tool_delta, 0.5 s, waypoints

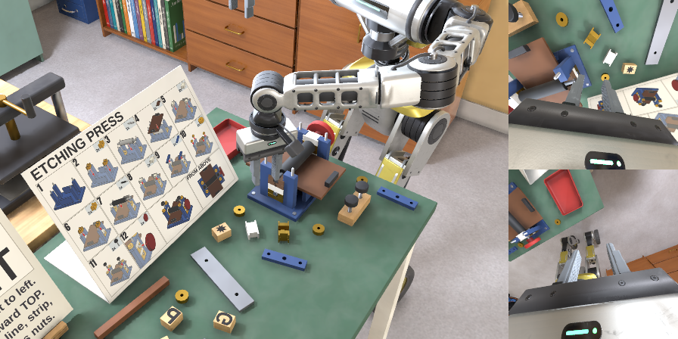R -30 619 1236, 1 100 0, -65 1 76, 48. L 25 792 836, -1 100 0, -92 -1 -39, 33. Base. Camera 1761, 0 68 73, 100 0 0

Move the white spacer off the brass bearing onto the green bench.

R500500500500500500500 L417375470501500460500 B500500500
